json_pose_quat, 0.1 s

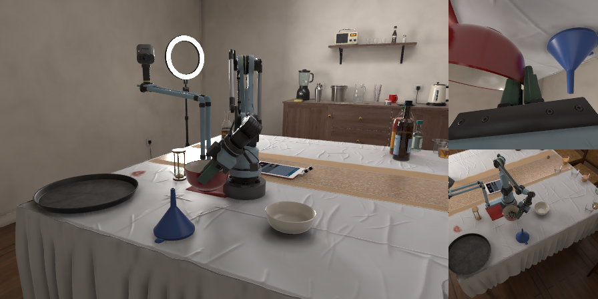R 240 -27 124, 13 -66 -74, 84 47 -27, 10. Camera 1006 454 427, -86 -46 -23, -47 88 0
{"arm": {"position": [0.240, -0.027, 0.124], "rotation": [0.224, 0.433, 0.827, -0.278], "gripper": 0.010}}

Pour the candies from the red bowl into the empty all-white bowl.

{"arm": {"position": [0.239, 0.032, 0.132], "rotation": [0.212, 0.411, 0.851, -0.248], "gripper": 0.000}}
